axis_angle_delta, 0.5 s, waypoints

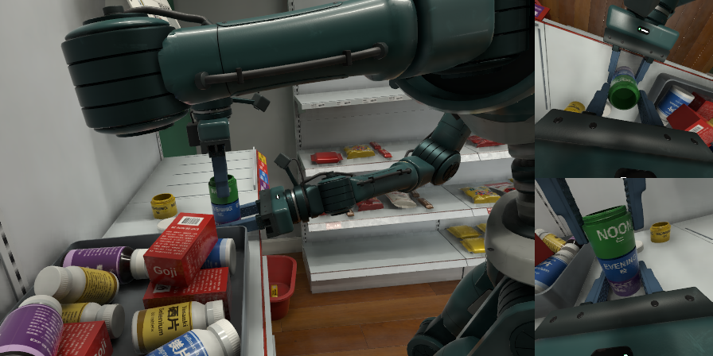R 426 219 898, 77 62 -17, 63 -78 0, 48. L 421 215 974, 0 0 -100, -69 72 0, 48. Base. Camera -26 646 1202, 59 -73 -34, -80 -60 -8

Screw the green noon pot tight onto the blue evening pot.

right position: 0.0 0.1 0.0; rotation: 0.27 0.30 0.92 0.3; gripper: 3.8
left position: 0.0 0.0 -0.2; rotation: -0.01 -0.01 -1.00 53.8; gripper: 4.1
base: 0.0 0.0 0.0
